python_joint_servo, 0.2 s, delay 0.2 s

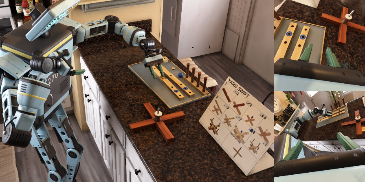R joints 73 50 -16 138 -69 71 34, 281 -115 410, 18 90 -40, 86 -35 -39, 110. L joints 86 72 -84 97 -79 40 -24, 545 363 121, 55 -45 -70, -65 -76 -2, 44. Torso joints 509. Base. Camera 1058 -1260 1209, -30 76 -58, 93 38 1
right.servo_j([1.280, 0.874, -0.287, 2.405, -1.202, 1.240, 0.592])
right.gripper.move(0.110)
left.servo_j([1.500, 1.251, -1.464, 1.686, -1.379, 0.705, -0.420])
left.gripper.move(0.044)
torso.move(0.509)
base.move(0.000, 0.000, 0.000)

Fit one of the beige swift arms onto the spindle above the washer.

left.servo_j([1.405, 1.379, -1.385, 1.537, -1.080, 0.818, -0.842])
